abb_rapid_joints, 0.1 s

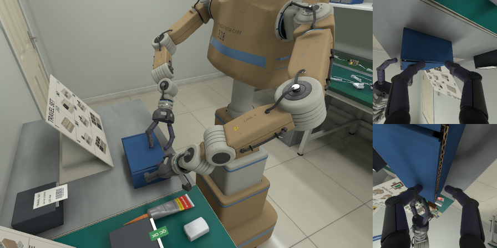R joints 58 6 -94 75 -23 -29 -56, 446 82 920, 41 55 -73, -88 4 -47, 46, tips 0 -34 146, 0 29 147. L joints 62 43 -94 68 -21 22 -35, 511 210 935, 35 -69 -63, 89 45 0, 40, tips 0 29 146, 0 -28 147. Torso joints 637. Base. Camera 632 740 1480, -35 -75 -56, -90 43 -1
T_ROB_R: MoveAbsJ [58.2,5.8,-94.1,74.6,-23.5,-28.6,-55.8], vmax, fine, tool0;
T_ROB_R: g_MoveTo 46.1;
T_ROB_R: Set_thumb [0.0,-34.2,146.1];
T_ROB_R: Set_index [0.0,28.5,146.7];
T_ROB_L: MoveAbsJ [62.3,42.7,-94.0,68.0,-21.0,21.9,-35.4], vmax, fine, tool0;
T_ROB_L: g_MoveTo 40.3;
T_ROB_L: Set_thumb [0.0,28.8,146.2];
T_ROB_L: Set_index [0.0,-28.1,146.6];
Set_torso [637.2];
Set_base [0.0,0.0,0.0];

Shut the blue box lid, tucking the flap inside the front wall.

T_ROB_R: MoveAbsJ [57.8,5.5,-94.5,73.6,-22.8,-28.0,-56.3], vmax, fine, tool0;
T_ROB_R: g_MoveTo 30.5;
T_ROB_R: Set_thumb [0.0,-28.4,145.2];
T_ROB_R: Set_index [0.0,28.7,146.6];
T_ROB_L: MoveAbsJ [61.9,42.5,-94.1,68.0,-20.6,21.1,-35.7], vmax, fine, tool0;
T_ROB_L: g_MoveTo 41.0;
T_ROB_L: Set_thumb [0.0,28.9,146.4];
T_ROB_L: Set_index [0.0,-28.3,147.4];
